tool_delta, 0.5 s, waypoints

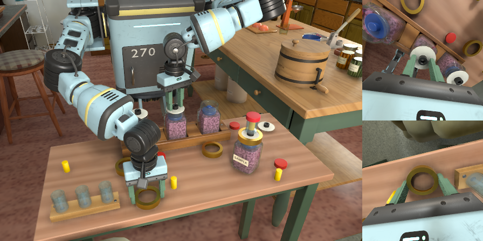R -96 612 553, 0 100 0, -96 -1 -28, 72. L -21 477 844, 0 100 0, -80 0 -59, 33. Base. Camera 627, 0 54 84, 100 0 0

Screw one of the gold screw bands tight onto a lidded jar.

R465479460500500466488 L516462470500500500504 B500500500
